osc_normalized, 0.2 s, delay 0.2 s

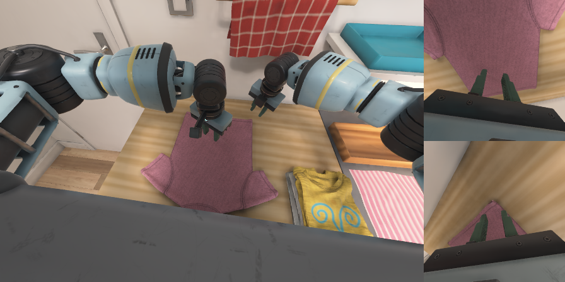R 650 -111 98, 21 8 -97, -53 -82 -19, 31. L 474 54 137, 12 0 -99, 49 87 6, 33. Base. Head 8 55. Camera 170 10 535, 57 8 -82, 14 -99 0

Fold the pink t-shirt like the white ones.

[-0.001, 0.017, -0.028, -0.035, 0.009, 0.135, 0.50, -0.127, -0.227, -0.026, -0.008, 0.046, 0.145, 0.40, 0.000, 0.000, 0.000, 0.000, 0.000]
